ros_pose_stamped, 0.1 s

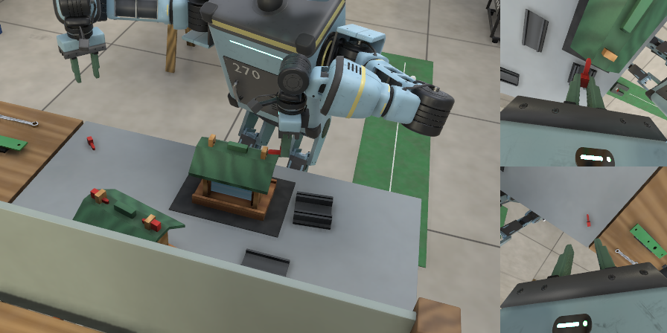R 464 -346 242, 0 1 -100, 91 -42 0, 40. L 407 236 222, 0 1 -100, -87 -49 -1, 13. Base. Camera 1330 632 1022, -67 -35 -65, -51 86 6
right_pose: {position: {x: 0.4638, y: -0.3461, z: 0.2420}, orientation: {x: -0.843, y: -0.538, z: -0.004, w: 0.005}}
right_gripper: {position: 0.0396}
left_pose: {position: {x: 0.4070, y: 0.2357, z: 0.2216}, orientation: {x: -0.862, y: 0.506, z: 0.001, w: 0.006}}
left_gripper: {position: 0.0130}
base: {forward: 0.0000, left: 0.0000, turn_left: 0.000}

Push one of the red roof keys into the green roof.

right_pose: {position: {x: 0.4639, y: -0.3462, z: 0.2420}, orientation: {x: -0.843, y: -0.538, z: -0.004, w: 0.005}}
left_pose: {position: {x: 0.3856, y: 0.2310, z: 0.2136}, orientation: {x: -0.805, y: 0.594, z: 0.004, w: 0.002}}
left_gripper: {position: 0.0005}
